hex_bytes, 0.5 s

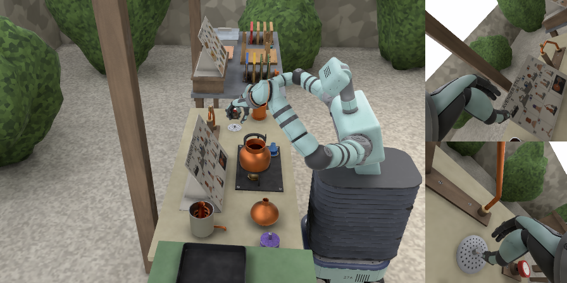R 103 1149 1906, 0 100 0, -94 0 35, 32, tips 13 17 104, 18 62 105, 4 62 105. L 78 762 1254, -15 98 9, 85 18 -50, 33, tips 13 -17 104, 18 -62 106, 3 -63 106. Base. Camera 1922, -1 57 82, 100 2 0

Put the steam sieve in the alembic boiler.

80B805A7B8008008009A7800800800800800800800800800800800800800800800972800800800800800800800800800800800800
